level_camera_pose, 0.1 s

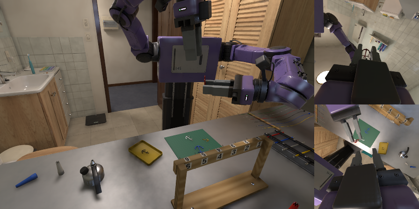R 100 56 443, 20 98 5, -50 14 -86, 34. L 163 161 474, -89 9 44, -42 18 -89, 27. Camera 406, 0 43 90, 100 -1 0
R525514361520598505450514414034 L541540368411509544458518411027

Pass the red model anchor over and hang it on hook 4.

R533513367520598505450515414034 L542534370412488545453516413023
